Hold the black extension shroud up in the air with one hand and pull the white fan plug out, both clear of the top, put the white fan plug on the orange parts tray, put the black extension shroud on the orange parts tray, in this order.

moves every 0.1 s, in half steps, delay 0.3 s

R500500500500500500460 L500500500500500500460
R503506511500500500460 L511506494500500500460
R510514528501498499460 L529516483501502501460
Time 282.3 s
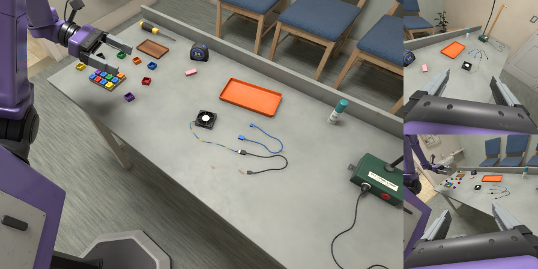C556 R497589250491541591599511505094e452584135 L444608386588543479483487402094e432529346

R518526551504498498486 L556530467503502500488
R526538572507498498500 L581542455504504498500e549514466
R532548590508498497500 L598552445506504500500e556518459
R535554602508496497500 L604556438506504500500e558522453
R537556606508496497500 L607558435504504501500e554520452
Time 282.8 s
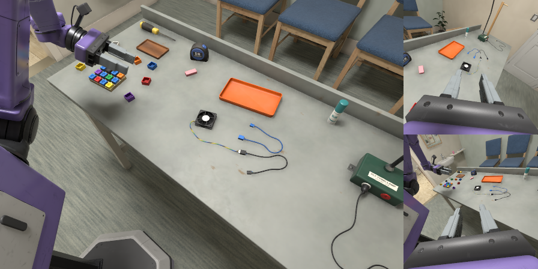C556 R499592257490539591599510506040e458585139 L452612381588543478481488402042e436530343

R535556607508496497500 L607558435504504501500e550522451
R535556607510498495500 L609560436506504500500e547524454
R535558607510498495500 L609560436506504500500e533518463
R535558607510498495500 L610560435506504500500e521514473
R537556609508498497500 L610558435506504500500e508506491
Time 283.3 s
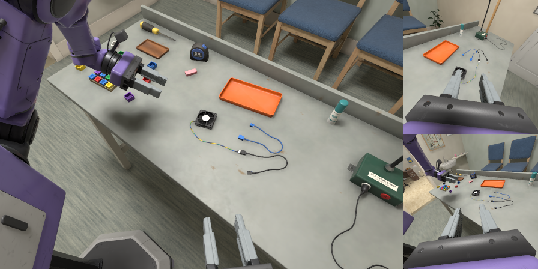C556 R507603279488534593599508510040e473590154 L474624368587544477478492403042e447534333

R535556607508498497500 L610558435506504500500e506506505
R537556609507498495500 L609556436506504500500e508510515
R537556606508498494500 L609556436506504500500e519520512
R535556604510498495500 L609556436506504500500e523528513
R533550595508498497500 L603554439506504500500e527532509
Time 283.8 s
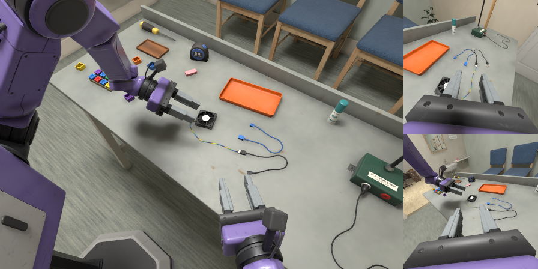C556 R514615301486529595599504513040e482599175 L497636355586544476475496403042e451536332

R528544585507498498500 L592546446506504500500e531536498
R523534567506500497500 L574536457e532532488
R517526550 L554528468503502500500e528526484
R511516529503500497500 L534518480
R505510515501500499500 L518508489
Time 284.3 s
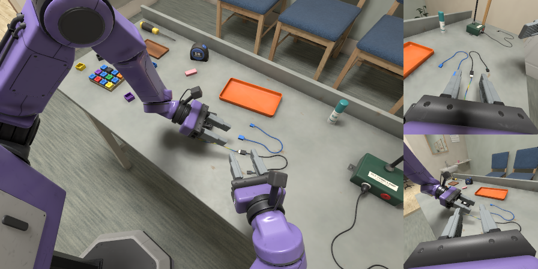C556 R521625320484524596599501516040e484608197 L517647343586545475472499404042e457543332

hold
R501500501
hold
hold
L508516497500500500492e505512515
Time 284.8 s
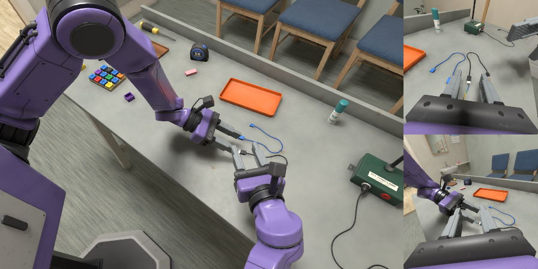C556 R522627324484523596599500516040e483609202 L522649341585545475472500404042e459545331

R500500500 L518532495e509524529
L521542495500498500500e513532533
L515540498e512530535
L510534498e507526534
L504528498e504522531
L500518500
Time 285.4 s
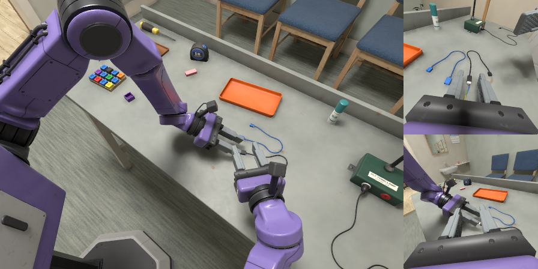C556 R522627324484523596599500516040e483609202 L525655340586545475472500404034e461550336

hold
hold
hold
hold
L500502500
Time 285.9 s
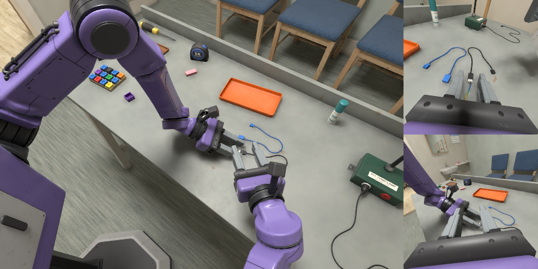C556 R522627324484523596599500516040e483609202 L525658340586545475472500404034e461552340

L500498500501500501466
hold
hold
hold
L499494499
L499474501
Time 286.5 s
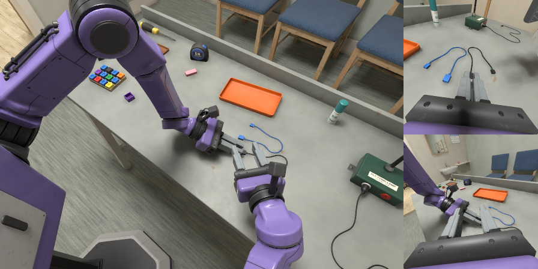C556 R522627324484523596599500516040e483609202 L525658340586545476472500404009e461552340

L499454501499504499500
L500446500497516497500
L499450499494530495500
L497462497493540493500e487496526
L497474497491546495500
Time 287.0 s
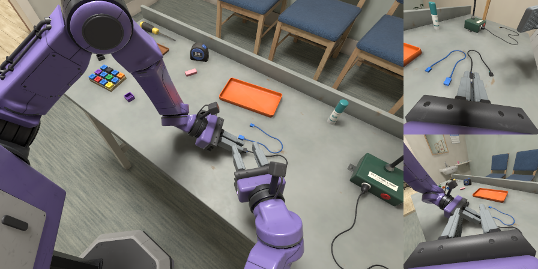C556 R522627324484523596599500516040e483609202 L525652340585545473470500405009e458548339

L494480497491548495500
L493484496493550493500
L490484496493550493500
L491482498493550493500e504532531
L490482499493548493500e507534528
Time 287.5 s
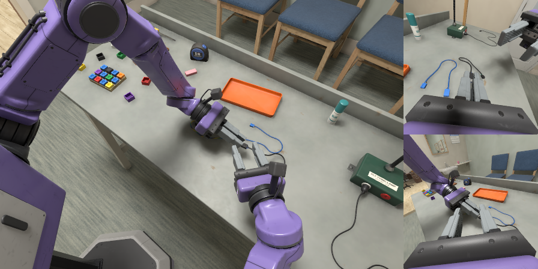C556 R522627324484523596599500516040e483609202 L524646339574539445442497419009e456549346

R500500500 L490482499493548493500e507536528
R499504507 L490482499491548492500e506540532
R497512519 L490482499491550492500e506544532
R493520532 L489482501491550492500e506546529
R494526540 L489484501493548493500
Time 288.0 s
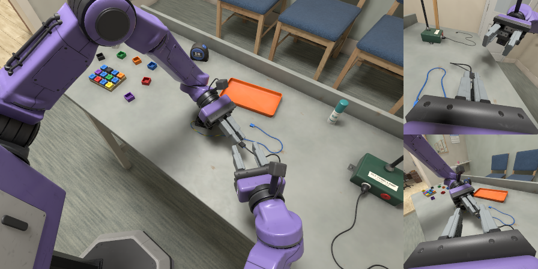C556 R522628324484523596599500516040e483609203 L523642339552532421417497444009e457556352

R494528540 L489484503493542493500
R493530537 L490486502494538495500
R494530527 L493488502496528496500
R495532520 L496492502497522497500
R498534511 L497496500
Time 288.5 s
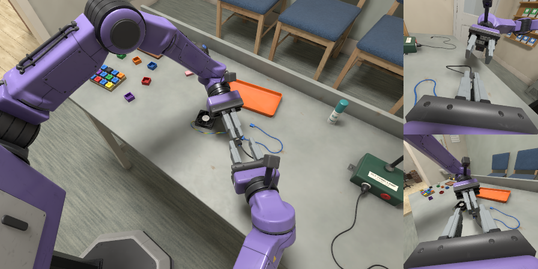C556 R521633332484523596599500516040e481611211 L520639339525525406403499474009e458565358

R499534504
R499528501
R500522500
hold
R501506499
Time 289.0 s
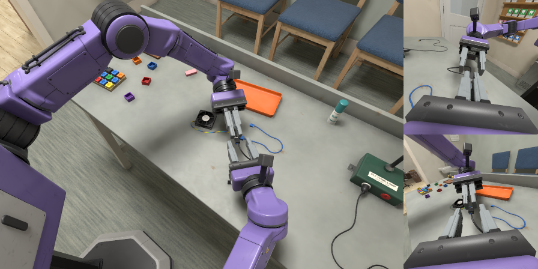C556 R520639335484523596599500516040e479614215 L520638339516524404401500484009e459568359

hold
hold
hold
hold
hold
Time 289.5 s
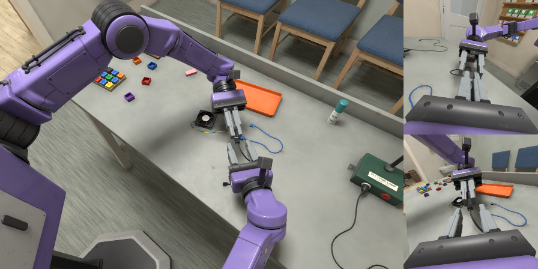C556 R520641334484523596599500516040e478615216 L520638339516524404401500484009e459568359

hold
hold
hold
hold
hold
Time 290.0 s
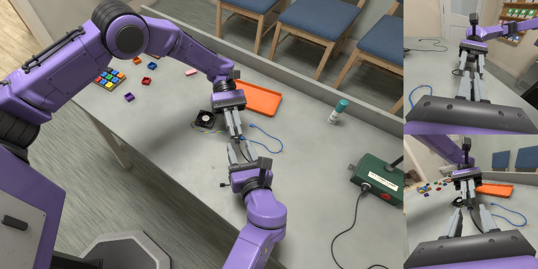C556 R520641334484523596599500516040e478615216 L520638339516524404401500484009e459568359

hold
hold
hold
hold
R499502510
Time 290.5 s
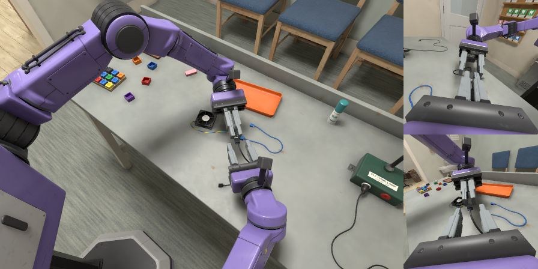C556 R520641334484523596599500516040e478615216 L520638339516524404401500484009e459568359

R497504519
R497504519
hold
hold
hold
hold
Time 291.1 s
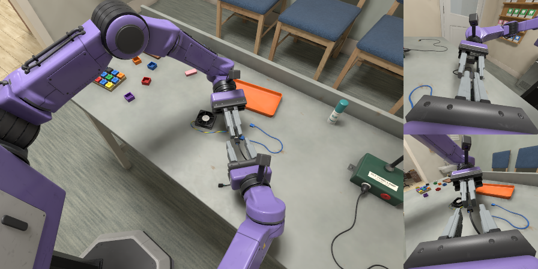C556 R520642337484523596599500516040e477615219 L520638339516524404401500484009e459568359

hold
R500500500500500500460
hold
hold
hold
hold
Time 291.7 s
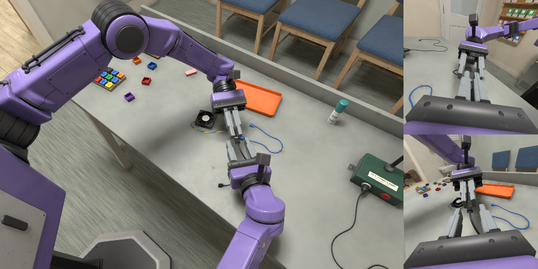C556 R520642337484523596599500516023e477615219 L520638339516524404401500484009e459568359

hold
L497500503
L496500507
L496502513
L497504516
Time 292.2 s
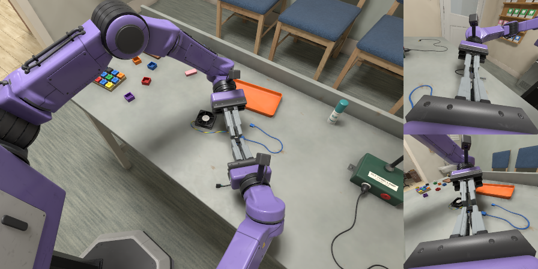C556 R520642337484523596599500516012e477615219 L520638339516524404401500484009e459568359

R501500496 L497504519
L497504521
L497506524
L496506526
L495504520
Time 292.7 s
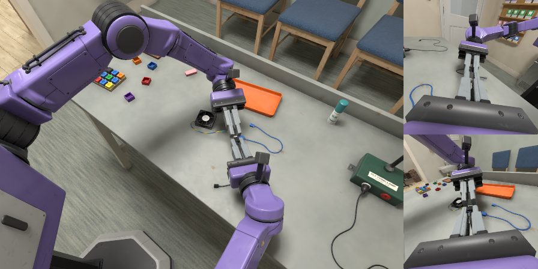C556 R520642338484524596599500516012e477615220 L519639341516523404401500484009e458570361

hold
L499500504
hold
hold
L502494510501492501500
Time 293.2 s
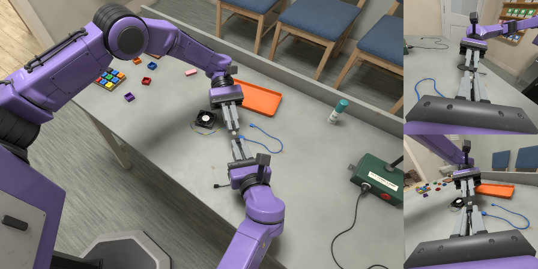C556 R520642337484523596599500516012e477615219 L518640345516524404401500484009e457572363

L504488522502484504500
L505478537505472507500e484458499
L507472546506464508500e480448498
L507466555508458510500e476438494
L507466561509454511500
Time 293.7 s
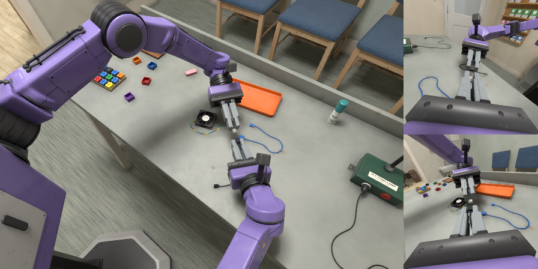C556 R520642337484523596599500516012e477615219 L519638348522525406403498476009e456569363

R500500500 L507468563509454511500
L509470562508454512500
L507474561508454512500
L509480559508454512500e483450477
L509484559509454511500e490456472
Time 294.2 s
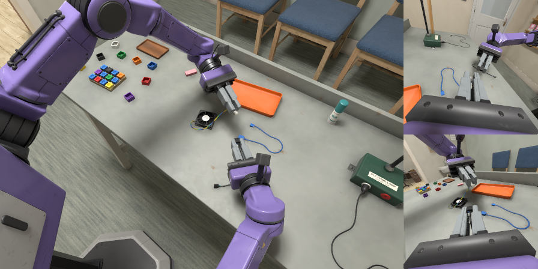C556 R520642337484523596599500516012e477615219 L521631361549533419416494447009e450556362

L510488558509452511500e494460468
L509494556509452511500
L510498555508452512500
L509504556508454512500
L510510555511454512500
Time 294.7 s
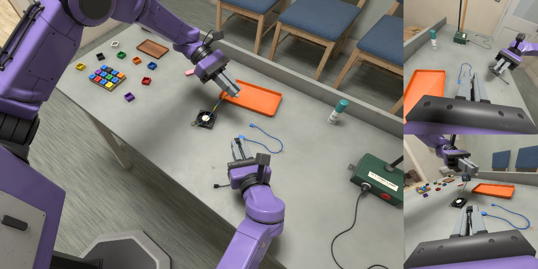C556 R520642337484523596599500516012e477615219 L523628373569542441439491421009e448547357

L509520556511454512500e515490465
L508530553511452512500e521498465
L508542553508452512500e527508470
L508554553508452512500e531516474
L507564555508454512500e536526478
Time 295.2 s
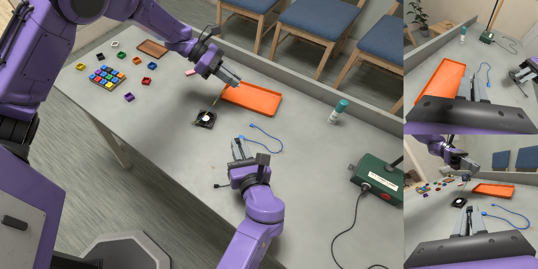C556 R520642337484523596599500516012e477615219 L525631384580551469469493405009e449544350

L508570553509454511500
L507566549509458511500
L506558541508464510500
L504546531505472507500
L502534521504480504500
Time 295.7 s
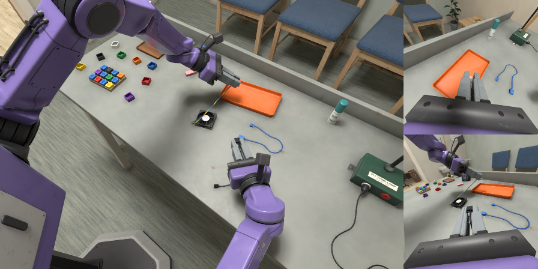C556 R520642337484523596599500516012e477615219 L526643396581559499502497400009e456549346

L499520513503488503500
L500508506
hold
hold
L500512500
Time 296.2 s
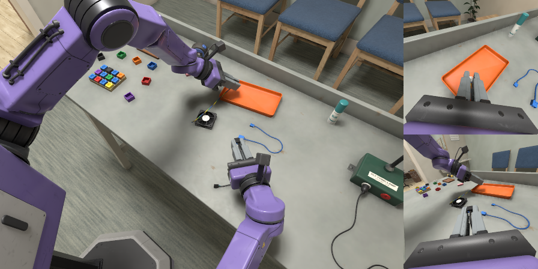C556 R520642337484523596599500516012e477615219 L527650400578562512516500401009e459553345

L500526500e511520502
L500532500
L500528500
L500524500
L500520500500498500500
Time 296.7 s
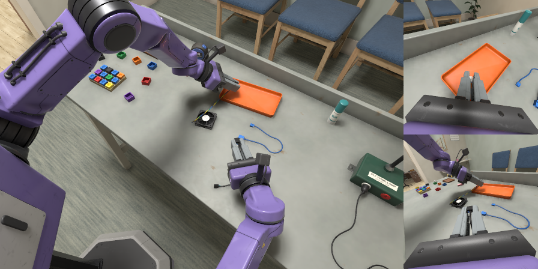C556 R520642337484523596599500516012e477615219 L527653400578562512516500401009e460555345

hold
hold
hold
hold
L499500499500500500517
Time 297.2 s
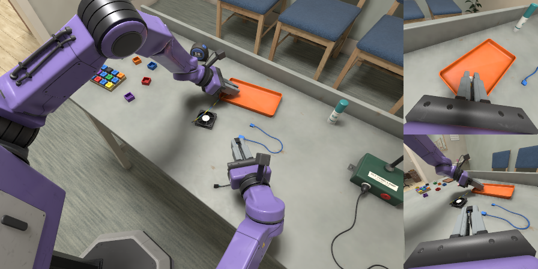C556 R520642337484523596599500516012e477615219 L527657401578562513516500401009e461558346

hold
L500500500
hold
L500496500
R500498500 L500476500
R500496500501500501500 L500450497500502500514
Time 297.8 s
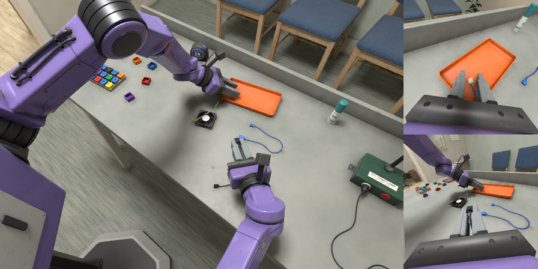C556 R520642337484523596599500516012e477615219 L527657400578562513516500401026e461558346

L499418489500508497500e475448483
R500494500503500500500 L498404479497516494500e467440486
R500494500503500500500 L500416465494528492500e465450500
R500494500504500501500 L499440453492538490500e467468519
R500496500504500501500 L497462446489544488500e470484530
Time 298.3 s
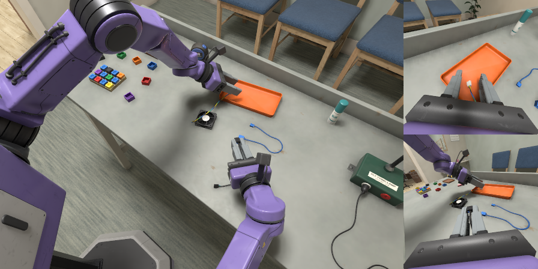C556 R520641337484523596599500516012e477615219 L527649400578561511514500401040e458550344

R500496500 L497472444489548488500
R500496500503500500500 L497472441489548485500
R500494500503500500500 L495472439491548486500
R500496500504500501500 L493472439491548486500
R500496500 L493476439491548486500e486510533
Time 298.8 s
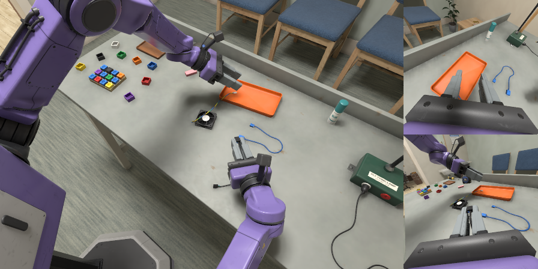C556 R520640337484520597599500516012e477616219 L527637390582555486487494401040e452546349

L493480439488548486500e492516533
R500496500503500500500 L493482439488548486500
L491486441489548488500
L488488441491548486500
L488492441491548486500
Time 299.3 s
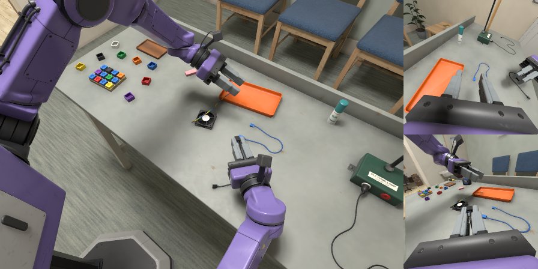C556 R520640337484518597599500516012e477616219 L526632377577545455454490412040e449547356

L488494441489548485500
L488498441489548485500e510540522
L487502443491546486500
L487506443491546486500
L486508441489546488500
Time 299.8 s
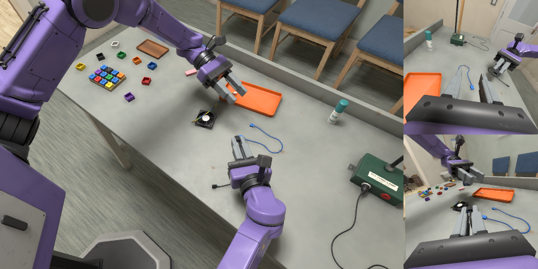C556 R520639337484517597599500516012e477616219 L524630365560534428426491434040e449554362

L484508443489548488500
L484508446491546486500
L488508451492542488500
L489508455492534490500
L494510456495526493500e521528489
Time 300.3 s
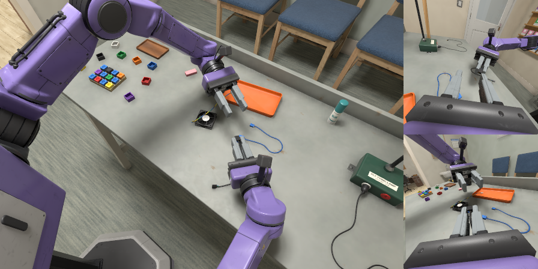C556 R520639337484517597599500516012e477616219 L521631353535523409407495463040e452563365

L498514455496516496500e522516482
L502516456
L505516462499504499500
L504512474
hold
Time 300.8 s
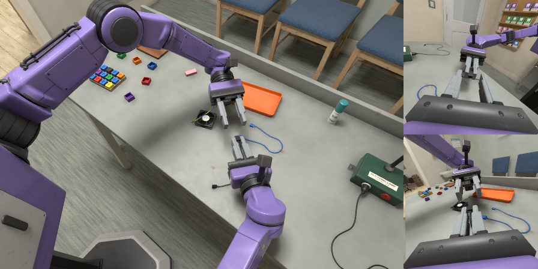C556 R520639337484517597599500516012e477616219 L519634343517518403401499483040e456569363

hold
hold
hold
L498498496500500500490
L498496493500500500484
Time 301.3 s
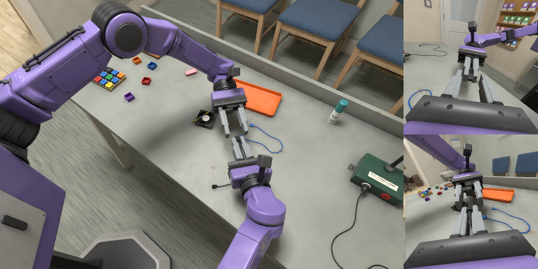C556 R520639337484517597599500516012e477616219 L520635339516517403401500484040e457570362

hold
L501498496
hold
L501500499500500500476
L500500500
hold
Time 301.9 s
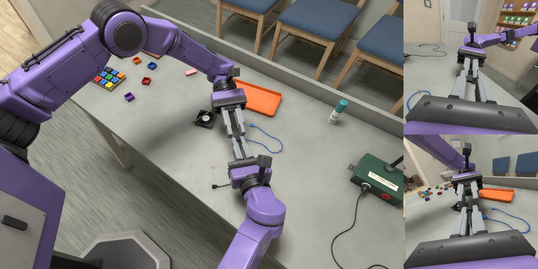C556 R520639337484517597599500516012e477616219 L520635338516517403401500484024e457569361

hold
hold
hold
R500500500500500500528
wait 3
R501492490
